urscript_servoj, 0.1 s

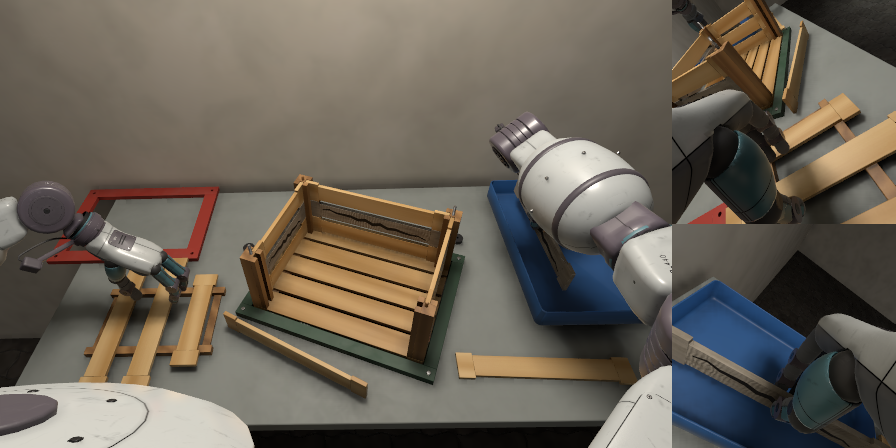R joints 133 33 -104 67 64 -92 103, 965 -340 90, -1 0 -100, 35 -94 -1, 3, tips 21 45 153, 30 68 155, 6 68 154. L joints -16 87 50 124 112 -61 -44, 529 373 67, 0 0 -100, -35 93 0, 57, tips 22 -19 153, 30 -97 154, 6 -97 155. Torso joints 284. Base. Camera 191 -175 764, 65 28 -71, 36 -93 -3
servoj([2.3275, 0.5794, -1.8107, 1.1638, 1.1154, -1.6056, 1.7946]) # right
rq_move(249) # right
set_thumb([0.021, 0.045, 0.153]) # right
set_index([0.030, 0.068, 0.155]) # right
set_middle([0.006, 0.068, 0.154]) # right
servoj([-0.2833, 1.5169, 0.8810, 2.1669, 1.9590, -1.0673, -0.7676]) # left
rq_move(132) # left
set_thumb([0.022, -0.019, 0.153]) # left
set_index([0.030, -0.097, 0.154]) # left
set_middle([0.006, -0.097, 0.155]) # left
set_torso([0.284])
set_base([0.000, 0.000, 0.0000])

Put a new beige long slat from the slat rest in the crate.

servoj([2.3177, 0.5843, -1.8123, 1.1764, 1.1000, -1.5969, 1.8124]) # right
rq_move(254) # right
set_thumb([0.023, 0.063, 0.147]) # right
set_index([0.029, 0.055, 0.150]) # right
set_middle([0.006, 0.063, 0.152]) # right
servoj([-0.2928, 1.5170, 0.8640, 2.1639, 1.9509, -1.0483, -0.7806]) # left
rq_move(131) # left
set_thumb([0.021, -0.018, 0.153]) # left
set_index([0.030, -0.097, 0.155]) # left
set_middle([0.006, -0.096, 0.154]) # left
